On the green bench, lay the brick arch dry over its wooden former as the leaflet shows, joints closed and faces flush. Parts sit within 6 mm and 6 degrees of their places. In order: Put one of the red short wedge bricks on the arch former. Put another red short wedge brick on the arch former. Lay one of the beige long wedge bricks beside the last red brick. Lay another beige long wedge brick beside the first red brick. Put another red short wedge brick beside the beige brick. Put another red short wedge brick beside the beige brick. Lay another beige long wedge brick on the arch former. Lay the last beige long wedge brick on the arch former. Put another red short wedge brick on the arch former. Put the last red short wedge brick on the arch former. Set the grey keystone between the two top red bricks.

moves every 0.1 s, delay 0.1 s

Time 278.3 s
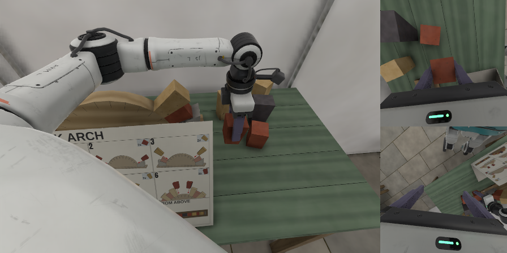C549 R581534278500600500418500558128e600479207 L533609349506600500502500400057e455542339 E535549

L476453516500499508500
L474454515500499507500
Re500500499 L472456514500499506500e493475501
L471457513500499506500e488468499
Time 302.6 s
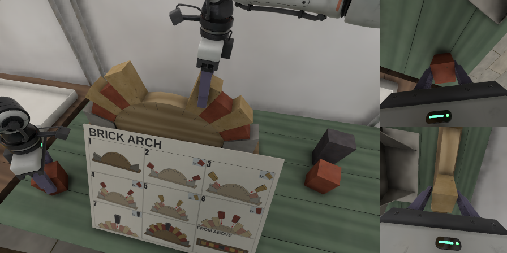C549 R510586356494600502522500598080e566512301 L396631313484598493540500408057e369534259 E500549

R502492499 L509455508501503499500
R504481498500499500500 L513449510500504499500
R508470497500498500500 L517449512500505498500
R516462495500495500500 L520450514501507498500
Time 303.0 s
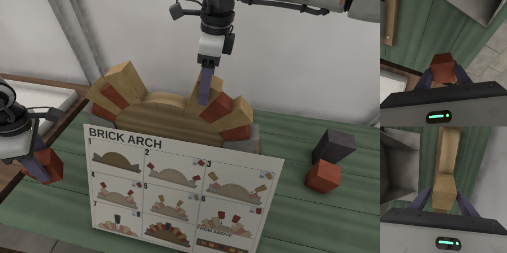C549 R511580356494600501521500598080e567509300 L400612316485599495535500406057e369529259 E500549

R526460491500491500500 L521451515501507498500
R536467486500487499500 L523451515501506498500e510482515
R543477483500485499500 L525452515501506498500e512480516
R547486481499483498500 L527454515501507498500e514482518
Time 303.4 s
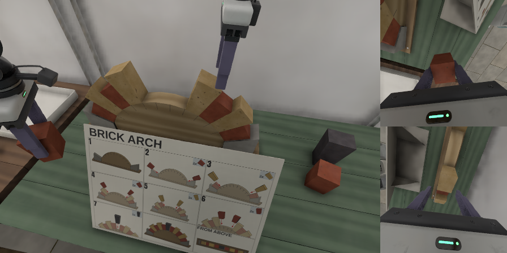C549 R524565351495600501505499600080e581502294 L410591323489599497526500403057e373521265 E500549

R548493479499482498500 L528455515501508498500e516482519
R548500478500482498500 L529456517501508499500e519479520
R548507477500482498500 L531457518501508499500e523479522
R546514478500483497500 L533460519501508498500e526479522
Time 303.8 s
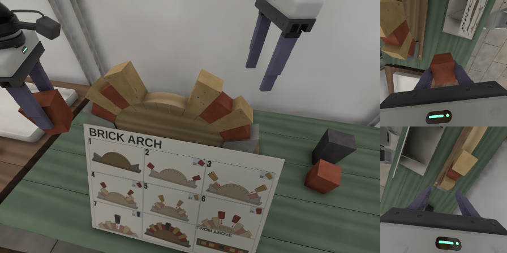C549 R545563342497600501479499598080e600503285 L422572330490600499514500401057e382513274 E500549

R544520480500483496500e535509477 L534463521500509498500
R543525481500483497500e533512477 L536466524500510498500
R542528482500484498500 L538469525501510497500
R540530482500484499500 L540475528501510496500
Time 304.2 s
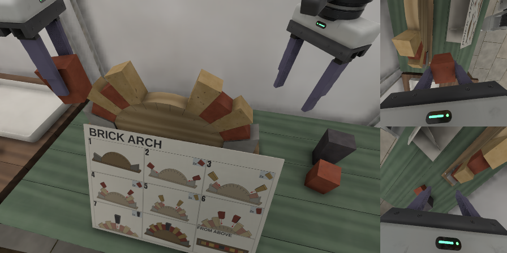C549 R564572334501600501454499589080e615509275 L437557339494600500500500400057e396505284 E500549

R538531481500484499500 L541481530500510496500
R536532481499484500500 L541494532500509496500
R535534480498485501500 L539507533501508496500
R533536480499486501500 L533523532501507497500
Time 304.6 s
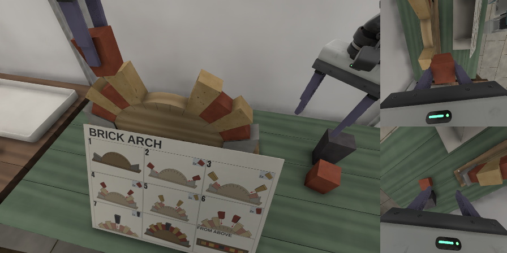C549 R580586325500600501434499575080e627518263 L455552352500600500486500401057e415505295 E500549

R531537481499486500500 L527534528500505498500
R529538482499487499500 L521542523
R528538483500488500500 L515545518501501499500
R522533486500490500500 L509539511
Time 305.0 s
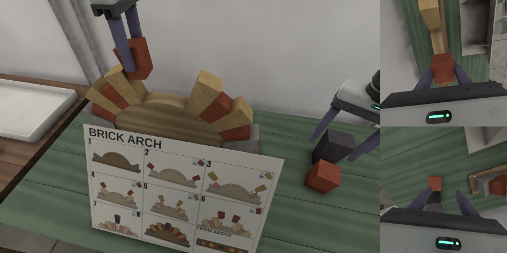C549 R594603317500600500420500560080e633527252 L467567364503600499479500402057e428514301 E500549

R516525490500493499500 L505528505
R508514494 L502514502
R503504498500499500500 L500504500500500500500
hold
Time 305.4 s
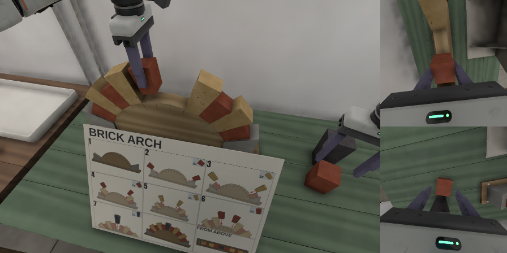C549 R600612313500600500415500553080e634529248 L469578366503600500479500402057e428518302 E500549

R500499500
hold
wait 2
R499500500
hold
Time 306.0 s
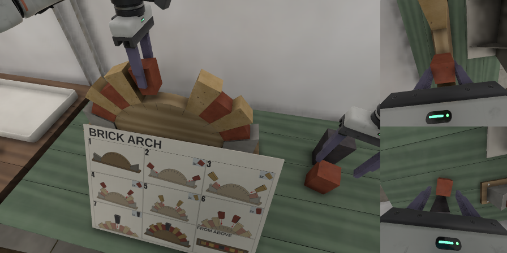C549 R600612314500600500415500553080e634529249 L469578366503600499479500402057e428518302 E500549

hold
hold
R501513499e499498502 L497504500
R501526499 L494511500
R500533500 L494515500
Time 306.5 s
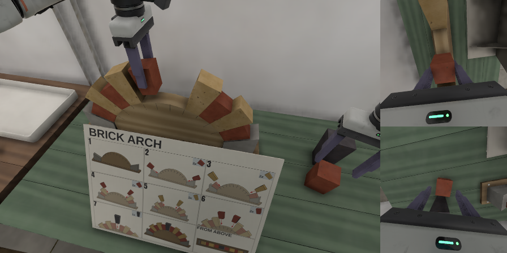C549 R600616314500600500415500553080e634529250 L468580366503600500479500402057e427519302 E500549

R500535499 L496514500
R501531499 L497509500500501499500
R500524500501501500460 L499504500
R499514500500501500460 L500502500500500500500
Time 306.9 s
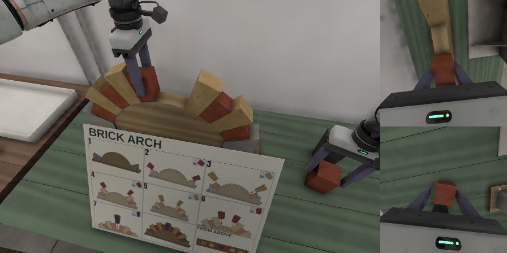C549 R600630314500600500415500553080e633532254 L467585366504600499478500402057e425522302 E500549

R500506500500500500460 L499503500500500500523
R500501500500499500460 L499501500500500500500
R501500499500500500460 L500499500
R501500499500500500490
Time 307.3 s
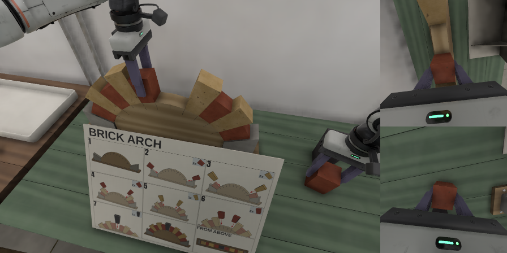C549 R600632314500600500415500553057e632532254 L467586366504600499479500402067e426522302 E500549

R500499499500500500490
R499493499500500500490
R497484501500501500500 L500499499
R489469504500503500500 L500494499
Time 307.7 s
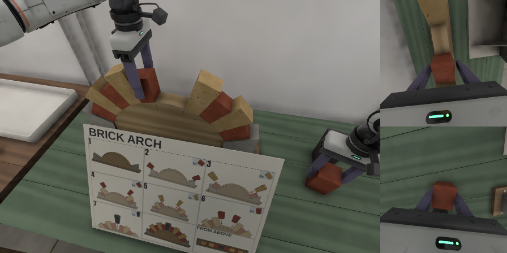C549 R599631313500600500415500553057e633532253 L467586366504600499478500402080e425522302 E500549

R482458505500506501500 L499486499
R475452507499508501500e496485508 L498473497
R472452509499510501500e493483514 L497460495
R469454511499512501500e491482517 L496451491
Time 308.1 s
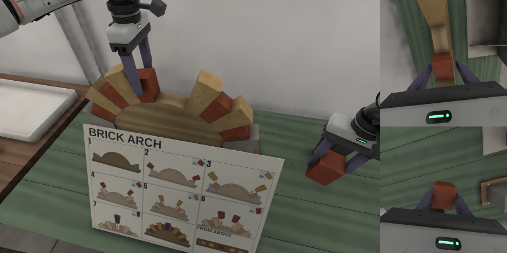C549 R591613316499600499421500561057e631526256 L466577365504600499478500402080e425516301 E500549

R467457511498513502500e488484521 L495448488
R467457512498514502500e485482523 L494447485
R467458514499516502500e484480521 L493449482
R466459515500517502500e482480521 L492451478
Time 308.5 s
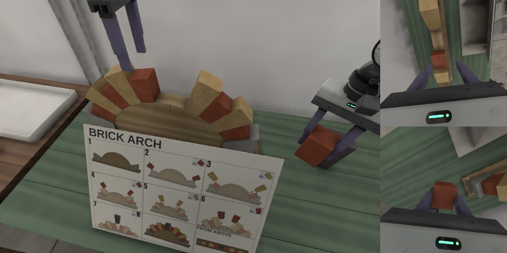C549 R577595321497600497435500576057e625518266 L464554360504600500478501402080e423505297 E500549

R465460516499518502500e480480521 L491453474500500500500e487474485
R465460517499518503500e478480521 L490457468e481470479
R464461517499518503500e477480519 L489463462e477469474
R463461516500517503500 L489473455e471473470
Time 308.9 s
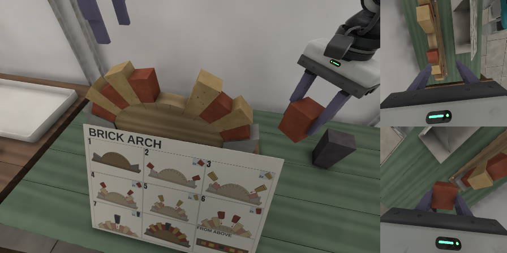C549 R562578328492600496458500591057e615510275 L460535347504600500478501402080e415493288 E500549

R462462516500516502500 L489485450e467480469
R461464516500515502500 L488501449e463493472
R460466516500513503500 L489514452e463503476
R458468516500512503500 L492519461e470507482
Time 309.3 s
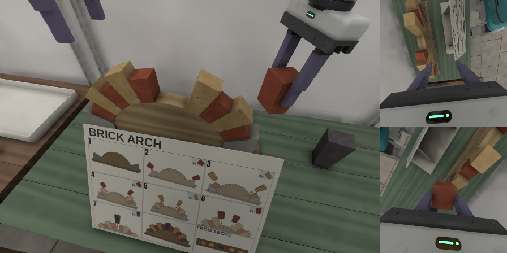C549 R545562335488599498481500598057e602501283 L455531326504600501478501402080e399488276 E500549

R456471516501511503500 L495518472
R454475518501511503500 L498512485
R454480519500511503500
R453487521500511503500
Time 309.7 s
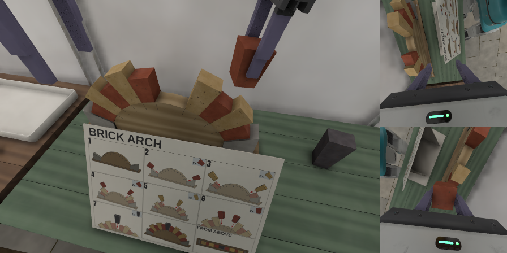C549 R526551343484599500499500600057e585497290 L453537316504600500478501402080e393491272 E500549

R452494523501511502500 L500500500499500500500
R453504524501510502500
R457515524501509502500
R465529522501507502500
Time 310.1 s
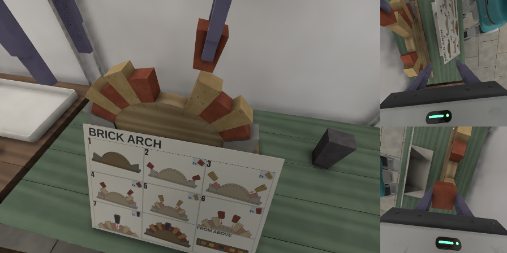C549 R505550353481598502514500599057e564499296 L453537316504600499478500402080e394491273 E500549

R473539519501505501500
R481545514501503501500e485520507
R487545509501502501500
R493537504
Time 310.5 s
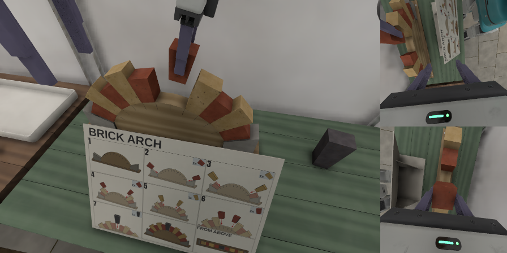C549 R493568360480598504521500598057e555509300 L453537316504600499478500402080e394491272 E500549

R497526502
R499512501
hold
hold
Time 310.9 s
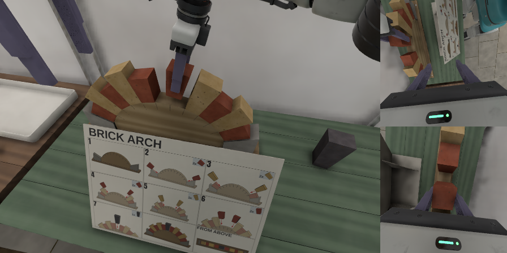C549 R491578361480598505522500598057e555512301 L453537316504600499478500402080e394491272 E500549

hold
hold
R501498500
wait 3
R504505499
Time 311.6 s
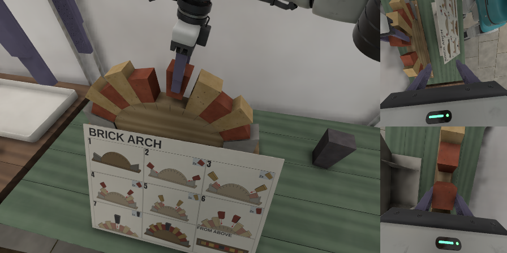C549 R492578361480598505522500598057e555512301 L453537316504600499478500402080e394491272 E500549

R506512498
R506515498
R505513498
R503509499
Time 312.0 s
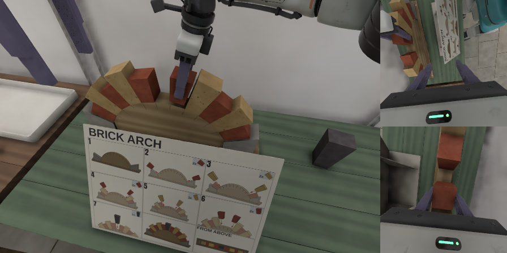C549 R494584360480598505522500598057e559514301 L453537316504600499478500402080e394491272 E500549

R502504499
R501502499
R501503499500500500523
R501501500
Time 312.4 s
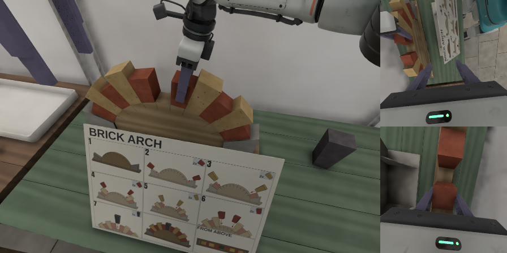C549 R494586360480598505522500598057e559515302 L453537316504600499478500402080e394491273 E500549

R500499500
hold
hold
hold
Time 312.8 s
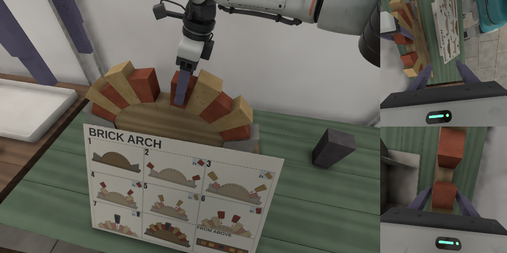C549 R494586360480598505522500598080e559515302 L453537316504600499478500402080e394491273 E500549

hold
R501497500
R502492500
R505481499
R508469499
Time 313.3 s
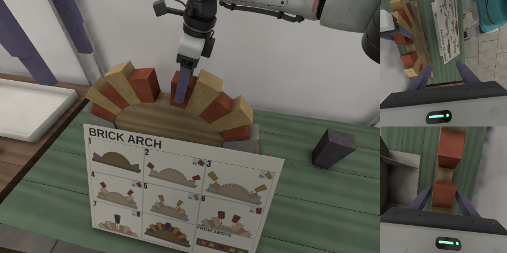C549 R495582360480598505522500598080e560513301 L453537316504600499478500402080e394491273 E500549

R512459498
R517453497500501500500
R525454496
R533460495501501501500
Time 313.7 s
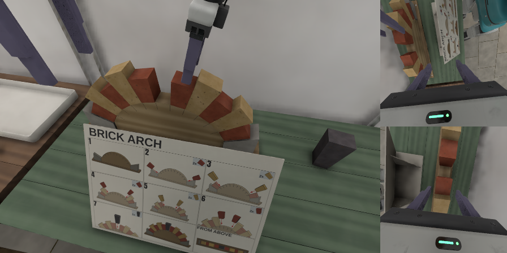C549 R503563359480598505523499597080e565504298 L453537316504600499478500402080e394491273 E500549

R541471493e538482486
R547482490501501501500
R550492488502502501500
R552499488502502500500
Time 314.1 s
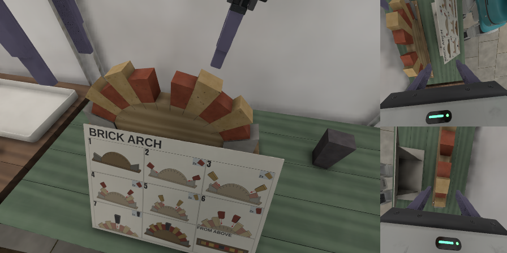C549 R523554355478597509525497597080e585499291 L453537316504600499478500402080e394491273 E500549

R552504488502502501500
R552507489501502501500
R552510491501502501500e540508476
R551512493501502501500e536510475
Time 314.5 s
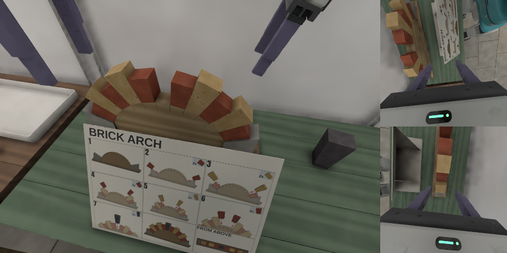C549 R545557350476596513528494596080e605502281 L453537316504600499478500402080e394491273 E500549

R550513494501503502500e534515476
R550515495501503503500e531516476
R550517496501503503500
R549517495500503504500
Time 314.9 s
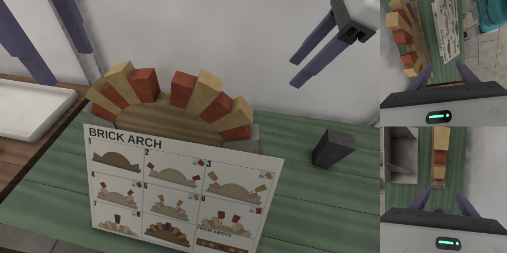C549 R567563348473595516532493594080e619509270 L453537316504600499478500402080e394491273 E500549

R548517494500503505500
R548518492500503506500
R547519488500502506500
R545521485499502506500
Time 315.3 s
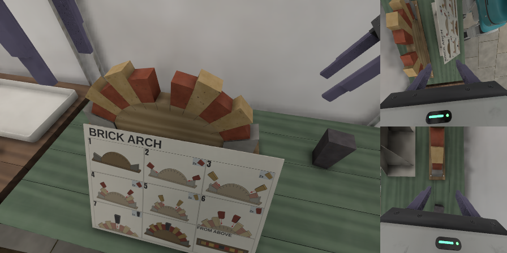C549 R588571344465592517536496593080e629518259 L453537316504600499478500402080e394491273 E500549

R543524484500502506500
R541527484500501505500
R540529484500501504500
R539531484500501503500
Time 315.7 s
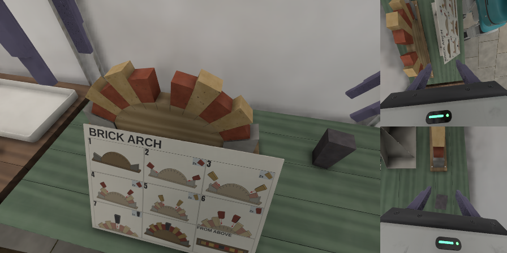C549 R607582337457589518538499592080e634526249 L453537316504600499478500402080e394491273 E500549

R539532485500501502500
R537532486501501502500
R530529489501501502500
R522523492500501501500
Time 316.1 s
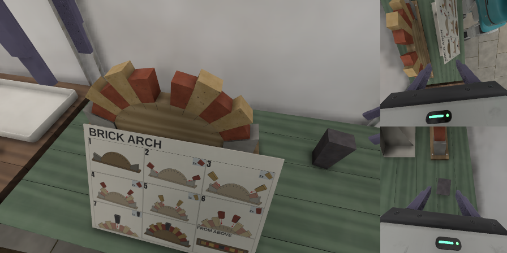C549 R622596331454587520540500592080e635531244 L453537316504600499478500402080e393491273 E500549

R511512496500501500500
R503504499
hold
hold
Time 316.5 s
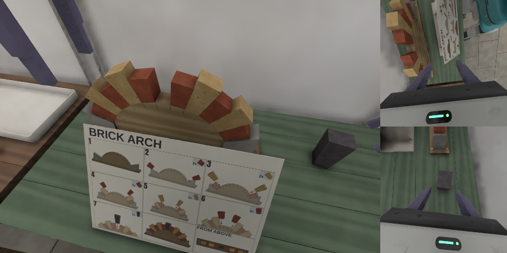C549 R625599329454587520540500591080e636531244 L453537316504600499478500402080e394491273 E500549

hold
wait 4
R495509503e498498504
R490519506e498498507
R486525507
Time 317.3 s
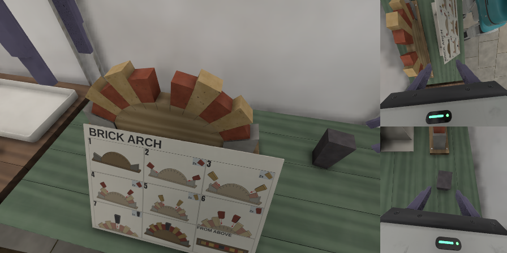C549 R624602330454587520540500591080e635531246 L453537316504600499478500402080e394491273 E500549

R485528507
R485529507
R485528507
R485528507
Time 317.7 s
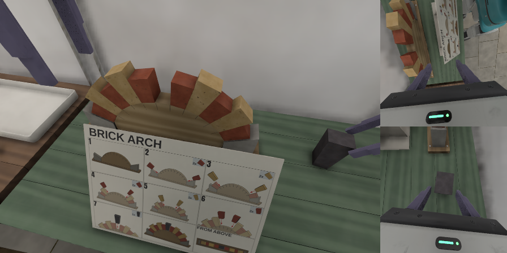C549 R617614334454587520540500592080e634533251 L453537316504600499478500402080e394491273 E500549

R485528506
R488522505
R492515504500500500460
R496509502500500500460
